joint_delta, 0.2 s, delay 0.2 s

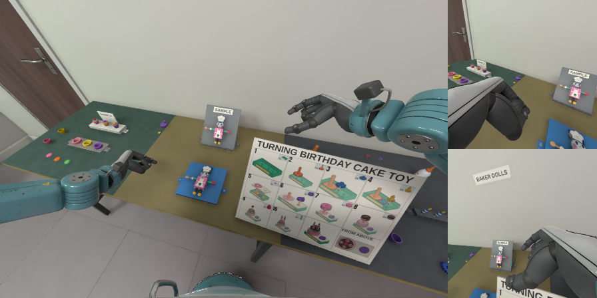R joints 47 62 -31 138 50 -66 101, 469 -171 348, 26 72 -64, 94 -34 0, 41, tips 15 8 124, 15 85 126, 6 43 74. L joints 75 72 -108 120 -11 -36 157, 491 252 139, 38 -65 -66, -87 -50 -1, 0, tips 21 -44 80, 17 -48 124, 7 -43 75. Torso joints 330. Base. Head 0 48. Camera 139 0 604, 67 0 -74, 0 -100 0

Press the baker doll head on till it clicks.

R500500500500499499500500t500499500i500500500m500500500 L492518509495484530518500t500500500i500499500m499500500 B500500500 E500500
